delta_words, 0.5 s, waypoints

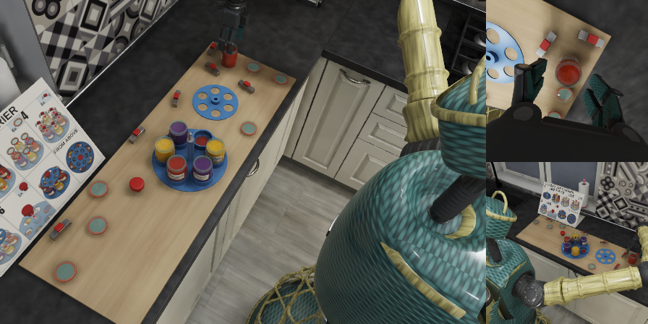R 69 1006 1153, 0 100 0, 37 0 93, 77. Base. Camera 2036, 9 83 55, 99 -11 0

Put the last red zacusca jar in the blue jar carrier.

R right 2 down 2 away 4 cw 2 B500500500
